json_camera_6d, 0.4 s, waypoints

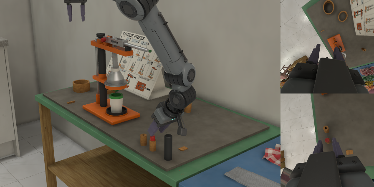R 57 129 1438, -37 58 73, 79 -21 57, 34. L -289 -342 1847, 1 94 33, 100 -1 0, 47. Base. Camera 1467, -1 -94 -33
{"right": {"position": [0.057, 0.129, 1.438], "rotation": [-0.488, -0.785, 0.381, 0.791, -0.213, 0.574], "gripper": 0.034}, "left": {"position": [-0.289, -0.342, 1.847], "rotation": [-0.009, -0.334, 0.943, 1.000, -0.013, 0.005], "gripper": 0.047}, "base": [0.000, 0.000, 0.000]}

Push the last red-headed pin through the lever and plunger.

{"right": {"position": [0.045, 0.147, 1.461], "rotation": [-0.485, -0.786, 0.383, 0.793, -0.211, 0.572], "gripper": 0.034}, "left": {"position": [-0.289, -0.342, 1.847], "rotation": [-0.007, -0.334, 0.942, 1.000, -0.012, 0.003], "gripper": 0.047}, "base": [0.000, 0.000, 0.000]}
